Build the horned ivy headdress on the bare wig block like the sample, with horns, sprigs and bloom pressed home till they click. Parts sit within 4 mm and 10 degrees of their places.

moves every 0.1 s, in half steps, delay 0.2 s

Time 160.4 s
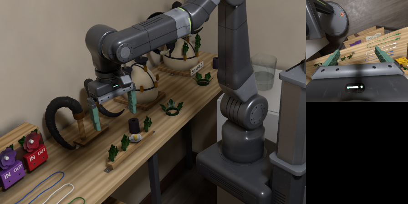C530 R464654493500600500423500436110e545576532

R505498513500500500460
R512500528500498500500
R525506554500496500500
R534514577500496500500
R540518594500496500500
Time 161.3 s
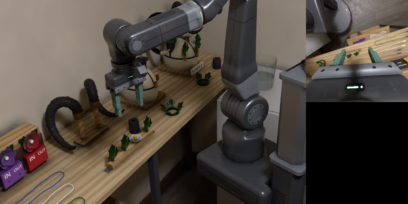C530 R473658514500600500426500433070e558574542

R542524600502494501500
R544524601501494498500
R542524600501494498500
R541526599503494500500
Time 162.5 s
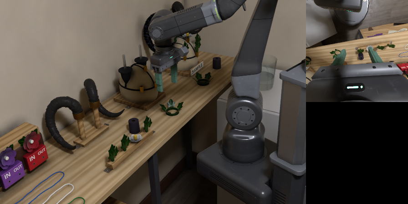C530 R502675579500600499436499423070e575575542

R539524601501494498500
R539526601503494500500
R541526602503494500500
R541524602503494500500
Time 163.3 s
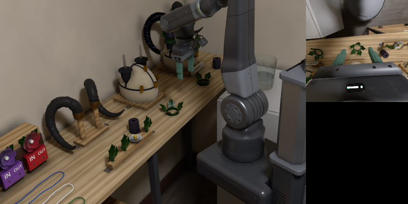C530 R522687624500600499444499417070e553575559

R541524602501494498500
R541526602501494498500
R541526602501494498500
R542526600502494501500
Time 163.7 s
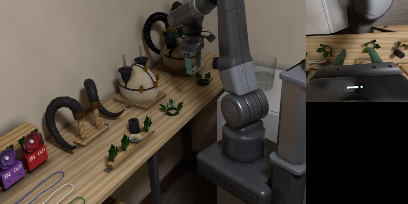C530 R530692643500600499447499415070e549578572

R541526599502494501500
R541524599501494498500
R541524599501494498500
R542524597503494500500
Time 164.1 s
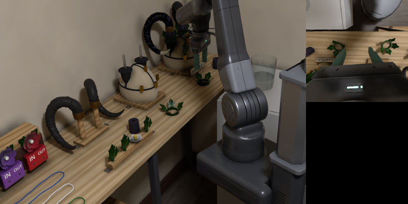C530 R540698665499600499451499413070e548585591

R543524596503494500500
R543524596500494500500
R542524597500494500500
R540524596503494500500
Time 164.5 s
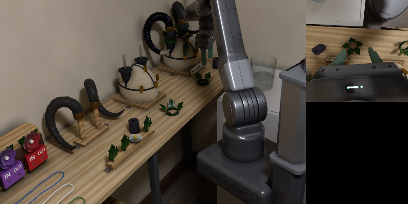C530 R551704689500600499456499410070e550599613

R541524595503494500500
R541524595502494501500
R541524595502494501500
R539522591501494498500
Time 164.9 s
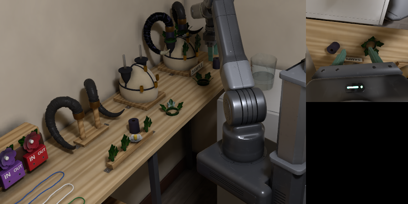C530 R560710711500600499460499408070e554614629

R536520584501496498500
R527514563503496500500
R517508539
R507500515
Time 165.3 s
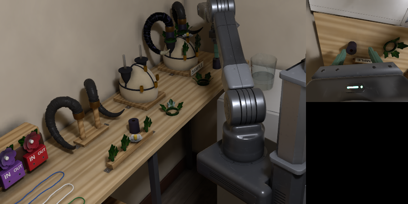C530 R569715731500600499464499407070e558634642

hold
R500496497
R500498497500500500500
hold
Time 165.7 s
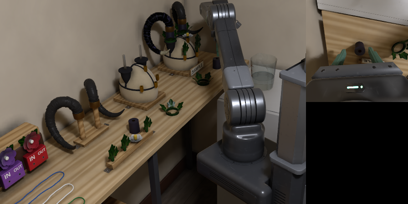C530 R570716734500600500464500407070e558637644

R500498497
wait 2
R498496496
R499494494
hold
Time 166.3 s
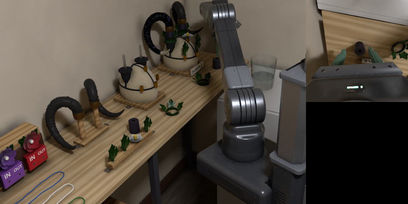C530 R570716734500600500464500407070e558638644

hold
R500498497
hold
R495498497
R488500496
R481504496
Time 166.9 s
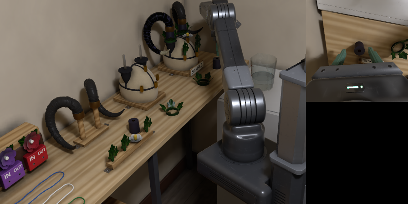C530 R570715734500600500464500407070e558637644

R478510497
R481520496
R491534496
R498544496
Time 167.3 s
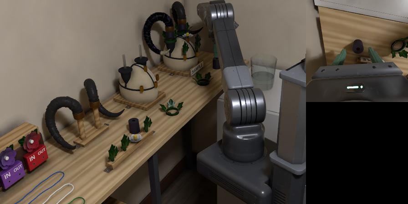C530 R566717734500600500465500406070e556638644

R502542497
R501530498500500500466
R500518497
R500510497
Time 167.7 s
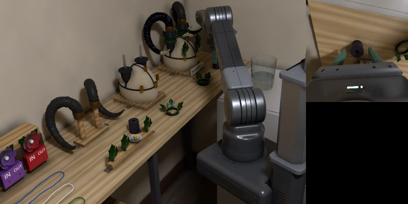C530 R565726733500600499464500407070e556640645

hold
hold
hold
hold
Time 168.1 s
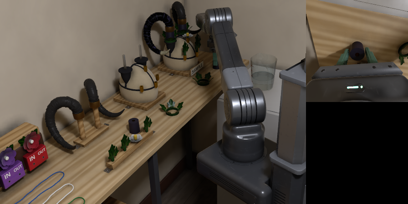C530 R565729734500600500464500407043e556642646

hold
R499484494502500501490
R495468489
R484448477500502500500
R471434461
R458430441500504500500
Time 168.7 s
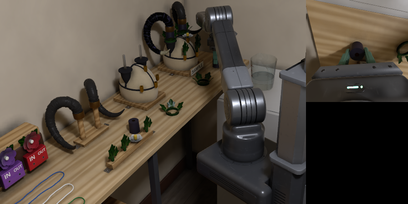C530 R565725732500600500464500407043e555636643

R448434427500506500500
R445436422500506500500
R441438427500506500500
R434440437498506499500
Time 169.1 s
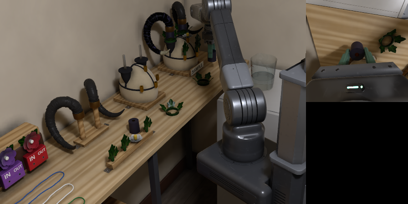C530 R555710720500600500461500408043e550616630

R426442446498506499500
R417442452499506502500
R413442456499506502500
R411444460500506500500
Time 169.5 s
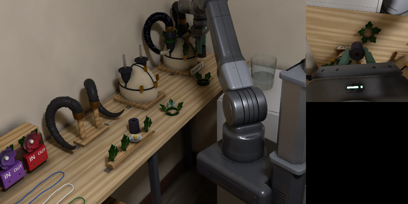C530 R539698707500600500457500410043e543605619

R410444461500506500500
R411444460500506500500
R411444460500508500500
R411446460499506502500
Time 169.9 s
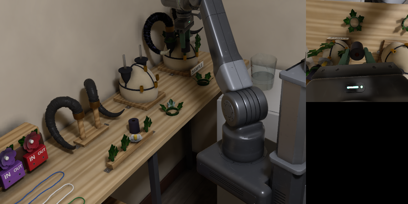C530 R522687700500600500453500412043e538601612

R411444460499506502500
R413444461500506500500
R411446460500506500500
R411446460500506500500
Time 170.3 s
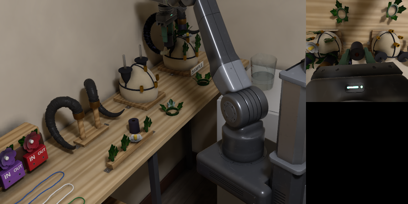C530 R500674691500600500448500415043e529598604

R415448460500506500500
R425460464499506502500
R437476471
R461494482500502500500
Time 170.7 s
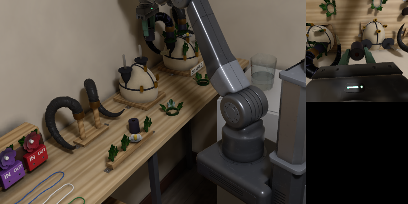C530 R481662683501600500444500417043e521598600

R482506490
hold
hold
hold
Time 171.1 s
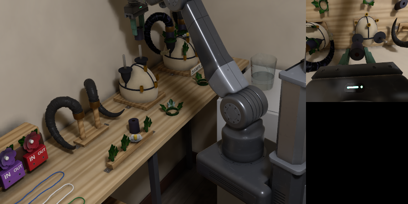C530 R473662680501600500443500418043e519599599

R501500498
hold
hold
hold
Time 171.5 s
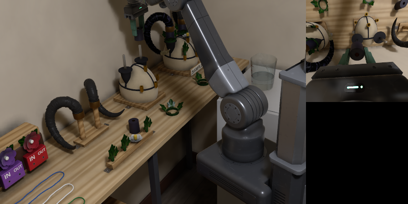C530 R473662680500600500443500418043e519599599

R503500500
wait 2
R502498497
hold
R501502498
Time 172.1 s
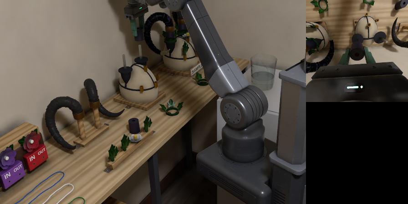C530 R473662680500600500443500418043e519599599

R501512498
R501522496
R499528494
R500534497
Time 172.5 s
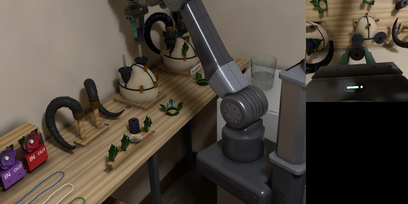C530 R473665680501600500443500418043e519599599

R501540498
R501544498
R501552498502502501500
R501556498
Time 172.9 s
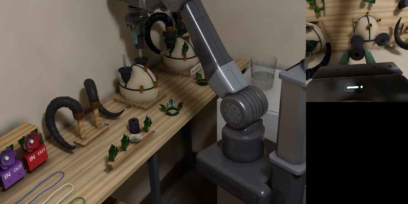C530 R473672680501600500443500418043e518600600

R501550498
R501536498
R501520498
R501508498
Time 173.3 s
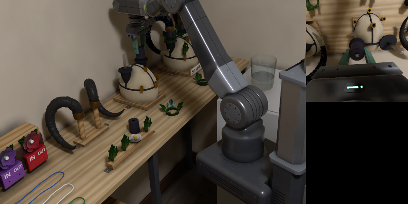C530 R473684679500600500442500418043e517601601

hold
hold
R501500498500500500515
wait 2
R501498498
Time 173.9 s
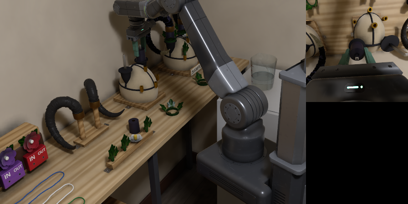C530 R473686679500600500442500418043e517602601

hold
hold
hold
R501488498
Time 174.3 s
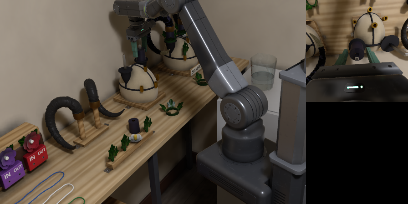C530 R473686680500600500442500418058e517602601

R502474497
R502450497
R502432494500498500512
R499436480
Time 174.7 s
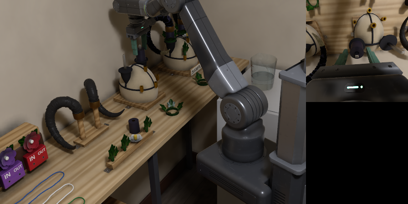C530 R473680679500600500442500418058e518601600

R496452461500496500500
R495478433500494500500
R493504412500494500500
R492522404500492500500
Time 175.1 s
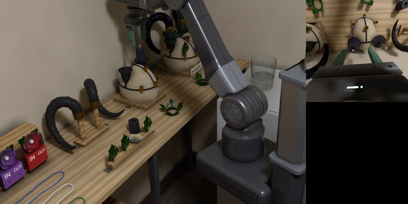C530 R472670671500600500445500417070e520595593

R492532404500492500500
R493546409499492502500
R494556415499492502500
R493562419498492499500
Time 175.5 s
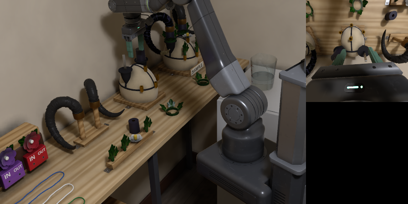C530 R470678651500600501450500413070e523588581

R495562421500492500500
R495564421500492500500
R496562419500492500500
R494564418499492502500
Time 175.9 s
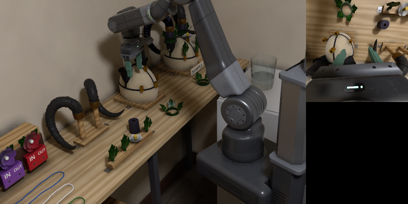C530 R468692633500600500455500411070e522586574

R493564419499492502500
R495564421500492500500
R495562421500492500500
R495560423500492500500
